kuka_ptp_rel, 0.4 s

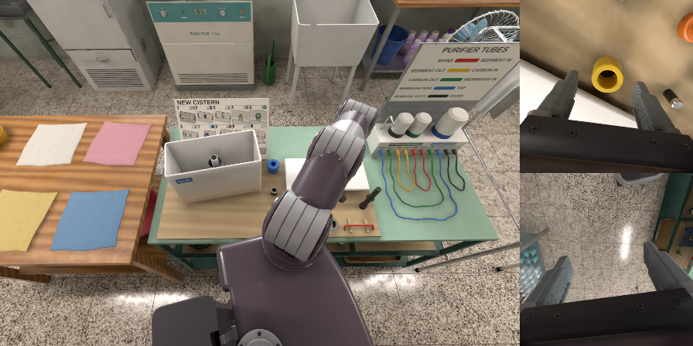R joints 27 -2 15 128 0 39 -27, 294 -307 486, 0 0 -100, 0 100 0, 94. L joints 45 78 18 84 12 1 43, 306 430 83, 0 -1 -100, -99 -15 1, 72. Torso joints 929. Base. Head 76 60. Camera -42 66 1029, 12 49 -86, 97 -24 0

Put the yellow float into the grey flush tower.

L: PTP_REL {A1 0.19, A2 2.25, A3 -1.63, A4 -0.26, A5 -0.30, A6 -0.49, A7 0.11}
L: GRIP(62.0)
